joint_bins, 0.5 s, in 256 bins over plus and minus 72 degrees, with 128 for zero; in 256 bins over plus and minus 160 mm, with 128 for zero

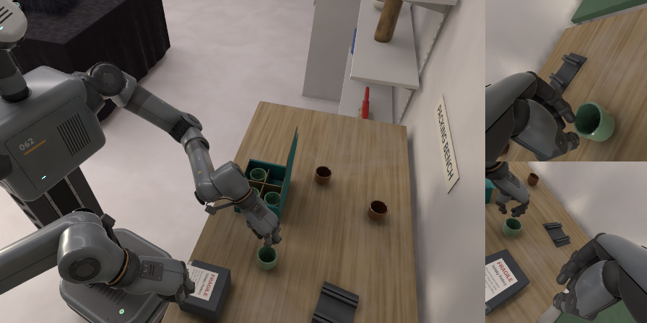R joints 61 68 -47 115 76 -67 25, 600 -140 271, -1 0 -100, 82 57 -1, 11, tips 16 33 124, 25 61 125, 6 61 124, -13 40 67. L joints 35 32 -35 96 19 -73 30, 669 152 102, 9 15 -99, -98 21 -6, 12, tips 17 -32 123, 25 -61 124, 6 -61 124, -13 -41 67. Torso joints 649. Base. Camera 871 -308 941, -35 60 -72, 86 50 0

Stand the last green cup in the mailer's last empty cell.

128 128 128 128 128 128 128 32 128 128 128 128 128 128 128 128 128 128 128 128 128 127 127 126 126 130 129 60 128 133 128 129 123 128 128 123 128 128 128 128 128 128 128 128
